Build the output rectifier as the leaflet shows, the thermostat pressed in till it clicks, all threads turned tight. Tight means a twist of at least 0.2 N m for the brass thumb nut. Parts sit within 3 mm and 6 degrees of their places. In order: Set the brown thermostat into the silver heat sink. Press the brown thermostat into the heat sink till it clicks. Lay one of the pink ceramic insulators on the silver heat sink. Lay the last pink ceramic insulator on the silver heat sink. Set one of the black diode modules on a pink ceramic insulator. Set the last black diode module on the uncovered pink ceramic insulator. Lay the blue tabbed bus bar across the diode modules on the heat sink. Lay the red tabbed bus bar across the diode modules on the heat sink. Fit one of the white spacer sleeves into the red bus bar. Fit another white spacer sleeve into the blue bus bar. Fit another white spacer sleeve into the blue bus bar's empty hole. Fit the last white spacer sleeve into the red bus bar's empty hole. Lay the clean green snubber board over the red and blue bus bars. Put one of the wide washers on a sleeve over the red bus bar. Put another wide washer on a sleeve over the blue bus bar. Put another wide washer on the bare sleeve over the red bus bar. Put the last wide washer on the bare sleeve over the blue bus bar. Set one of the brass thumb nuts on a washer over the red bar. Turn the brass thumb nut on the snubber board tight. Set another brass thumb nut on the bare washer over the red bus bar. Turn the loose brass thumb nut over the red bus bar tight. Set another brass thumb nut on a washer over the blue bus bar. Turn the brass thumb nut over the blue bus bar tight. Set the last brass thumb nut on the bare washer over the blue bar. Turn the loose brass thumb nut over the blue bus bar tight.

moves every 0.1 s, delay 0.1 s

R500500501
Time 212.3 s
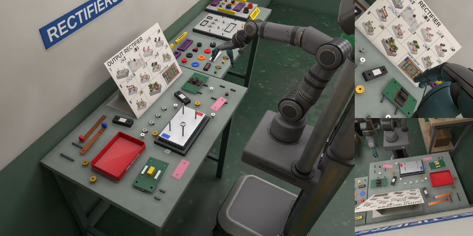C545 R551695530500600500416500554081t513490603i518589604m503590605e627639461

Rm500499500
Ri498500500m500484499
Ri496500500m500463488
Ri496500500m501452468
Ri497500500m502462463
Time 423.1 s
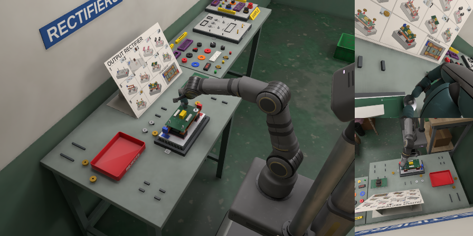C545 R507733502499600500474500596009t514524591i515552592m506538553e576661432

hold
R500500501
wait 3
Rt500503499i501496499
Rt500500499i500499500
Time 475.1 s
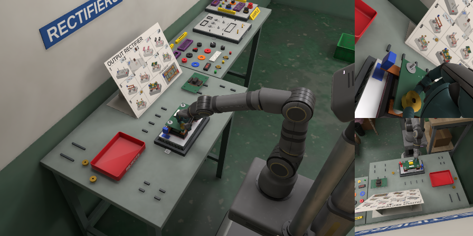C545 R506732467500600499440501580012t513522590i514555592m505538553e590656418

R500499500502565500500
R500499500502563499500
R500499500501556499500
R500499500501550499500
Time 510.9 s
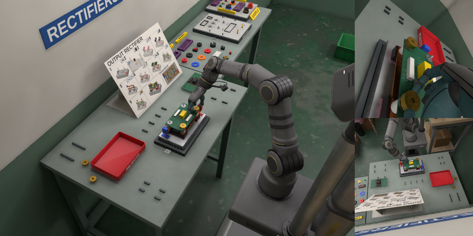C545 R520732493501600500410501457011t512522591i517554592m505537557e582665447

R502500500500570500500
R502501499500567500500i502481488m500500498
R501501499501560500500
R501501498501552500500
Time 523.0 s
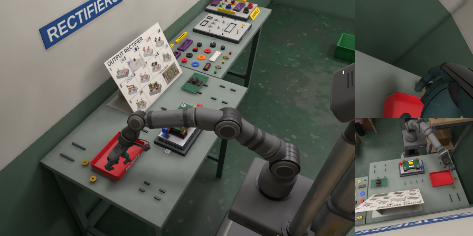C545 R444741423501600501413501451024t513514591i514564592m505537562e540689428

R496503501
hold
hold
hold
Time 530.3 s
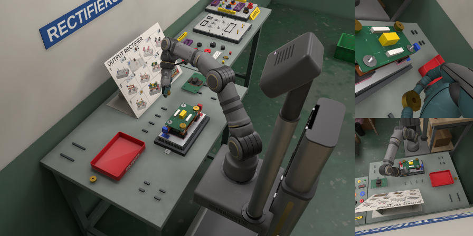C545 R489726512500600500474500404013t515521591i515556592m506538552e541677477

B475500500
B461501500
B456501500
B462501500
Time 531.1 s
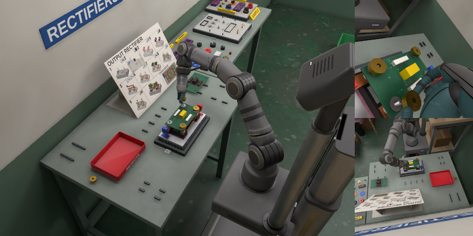C545 R506726502500600500474500404013t515521591i515556592m506538552e557677467

hold
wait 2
R500500500
R501501499
R501503498
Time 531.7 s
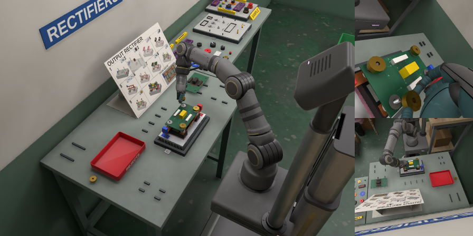C545 R505726502500600500474500404013t515521591i515556592m506538552e557677467

R502504497
R502505497
R502505497
R502505497
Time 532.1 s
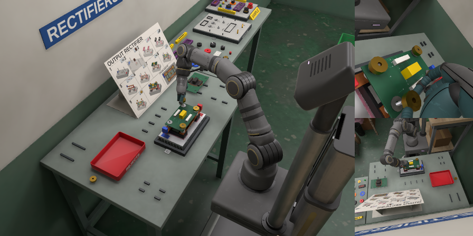C545 R506728501500600500474500404013t515521591i515556592m506538552e558676466

R501505498
R501506499
R500506500
R500506500
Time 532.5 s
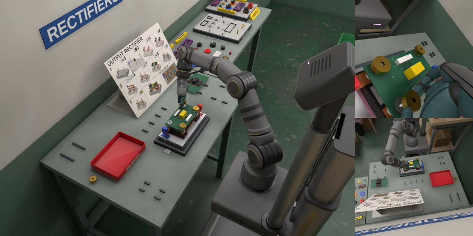C545 R506729501500600500474500404013t515521591i515556592m506538552e558675466

R500506500
R500505500
R500504500
hold
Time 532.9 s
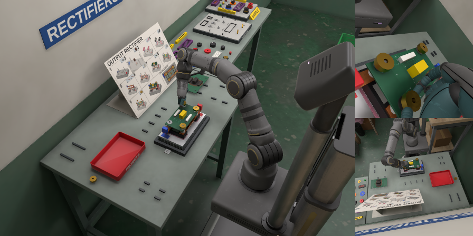C545 R506732501500600500474500404013t515521591i515555592m506538552e558676466

R500501500
hold
hold
R500500501499514500500t501507497i501491496
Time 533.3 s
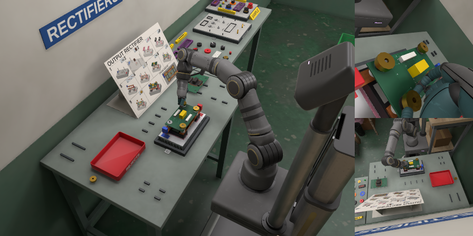C545 R507732501500600500474500404013t514521591i515555591m506538552e558676466

R500500501499529500500t501508497i501490496
R500500501499548500500
R500500501500561500500
R500500501500569500500
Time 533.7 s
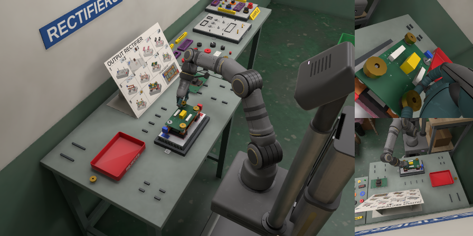C545 R506732501500600499441500419012t515522590i515555591m506538552e562671463

R501500501500572500500
R501500501500572500500
R501500500501571500500
R501500500501565500500
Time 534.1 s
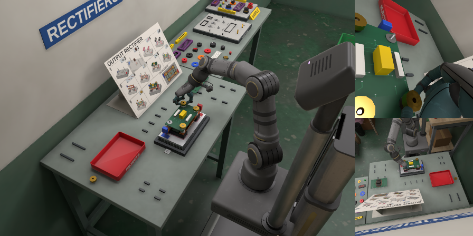C545 R507732501500600499400500491012t515522591i515555591m506538552e570661446

R501500500501558500500
R501501500500552500500
R501501500500548500500
R500500499500545500500
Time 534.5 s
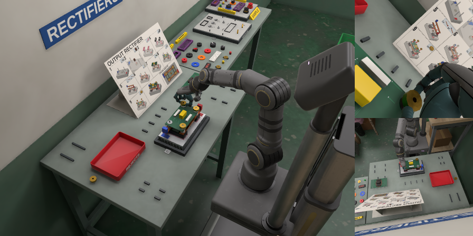C545 R507732501500600499418501557012t515522590i514555591m506538552e574657432

R500500499501543500500
R500501499501544499500
R500500500501547499500
R500500500501551499500
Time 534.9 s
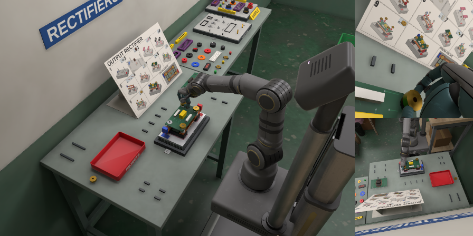C545 R508732501500600498458501591012t515523590i514555592m506538552e575657429

R500500500501558499500
R500500500501565499500
R500500500501570499500
R499500500501572498500
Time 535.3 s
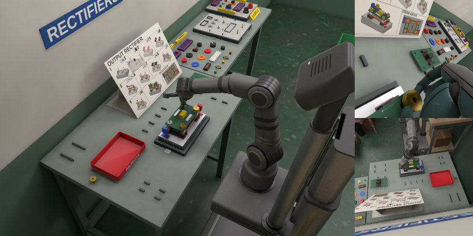C545 R508732501499600498525502597012t515522590i514555591m506538552e569658435

R499500499501573498500
R499500499500573499500
R499501499499573501500
R499501499498572503500e472533533
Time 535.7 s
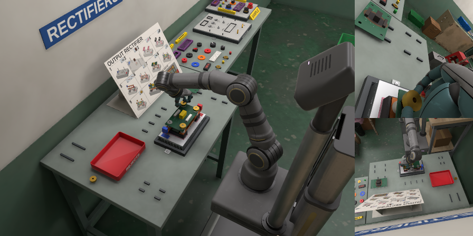C545 R507732500498600500590502544012t515522591i514555591m506538552e554666447

R499501500499572505500
R499500500500568506500
R499500500500548504500e492514512
hold
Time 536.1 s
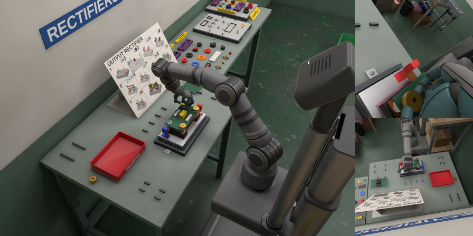C545 R507732500493600503596507472012t515522591i515555591m506538552e547675457

R499500500499508500500
hold
hold
R500500501500498500500t499506497i501493497
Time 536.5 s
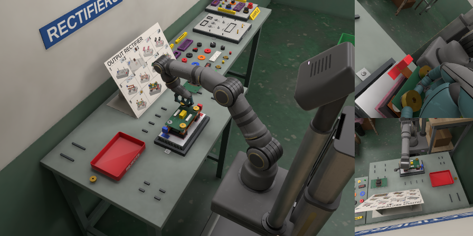C545 R507732500493600504587508452012t515522591i515555591m506538552e545677458

R500499501500495500500t500502499i501497499
R500499501500483499500t500499500i500501500
R500498501499469498500t500498500i500501500
R501497501499452495500t500498500i500501500
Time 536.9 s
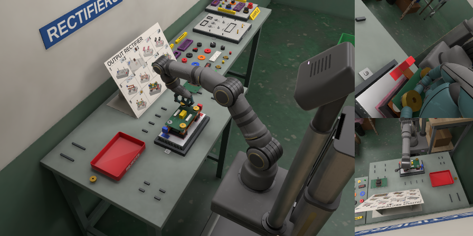C545 R507732500493600504590508457013t515521591i515556591m506538552e545677458

R501497501500439493500t499497500i499502500
R501497501501431494500t499495500i499505500m500499502
R501498501501428496500t499497500i499506500m500499505
R501499501501427498500m500498506
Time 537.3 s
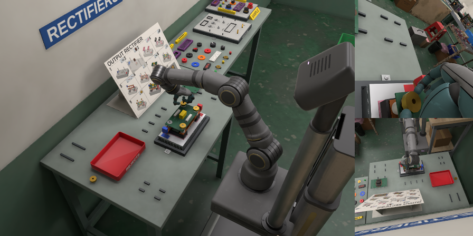C545 R507731501498600500595502531019t515517591i514560591m506538553e548671451

R501499501501427499500i500501500m500499506
R500499501501427499500t499500499m500500505
R500500501500428500500m500500504
R500500500500432500500
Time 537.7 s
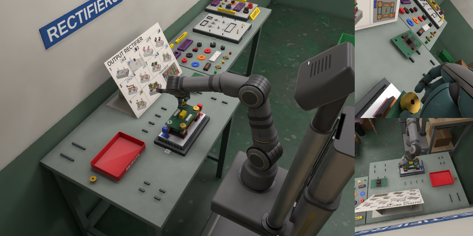C545 R508731501500600500538500593020t514516591i514562591m506536560e562660439

R500500500500435500500
R499500501500442500500
R499499502500448501500
R499499503500454501500
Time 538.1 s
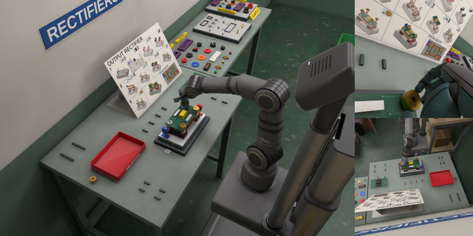C545 R508732501501600499464501593020t513516590i514562591m505536562e574657430

R499499503501456501500
R499500502501456500500
R498500501500455500500
R498499501500452501500
